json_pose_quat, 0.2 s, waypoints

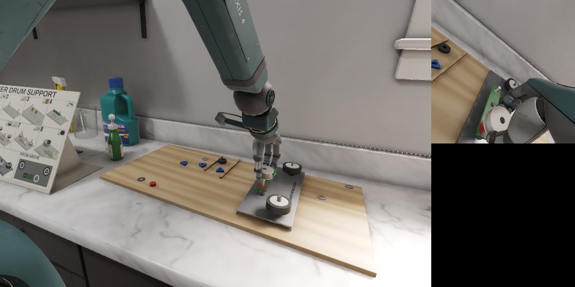R 625 -15 95, 0 0 -100, 100 -5 0, 33, tips 15 21 124, 24 69 125, 6 70 125. Base. Camera 103 -232 362, 76 55 -34, 60 -80 3
{"arm": {"position": [0.625, -0.015, 0.095], "rotation": [0.000, 0.725, 0.689, 0.000], "gripper": 0.033, "thumb": [0.015, 0.021, 0.124], "index": [0.024, 0.069, 0.125], "middle": [0.006, 0.070, 0.125]}, "base": [0.000, 0.000, 0.000]}

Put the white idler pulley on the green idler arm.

{"arm": {"position": [0.625, -0.015, 0.088], "gripper": 0.018, "thumb": [0.015, 0.031, 0.122], "index": [0.024, 0.064, 0.124], "middle": [0.006, 0.063, 0.123]}}
